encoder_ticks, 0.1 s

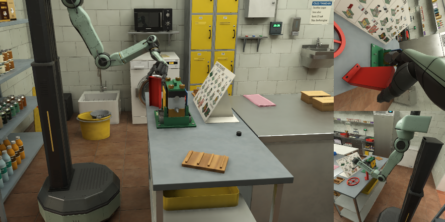R joints 2 17 99 -50 -102 17, 554 -184 1035, -43 -38 -82, 66 -75 0, 72, tips 19 -6 149, 20 118 150, 8 52 89, -13 48 80. Torso joints 783. Base. Camera 378 -1971 1460, 13 93 -33, 99 -14 0
2070,2241,3174,1478,886,2242,72,19,-6,149,20,118,150,8,52,89,-13,48,80,783,0,0,2048

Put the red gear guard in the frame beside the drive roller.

2070,2233,3162,1482,902,2262,65,19,-1,149,20,113,150,8,52,89,-13,48,79,783,0,0,2048
